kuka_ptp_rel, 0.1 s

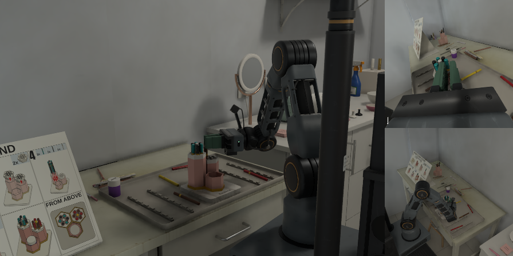R joints 36 17 133 91 90 -150, 436 -41 161, 60 80 0, 80 -60 0, 9. Torso joints 333. Base. Camera -386 956 537, 65 -72 -25, -75 -66 -2

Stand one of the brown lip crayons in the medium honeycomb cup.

GRIP(23.8)
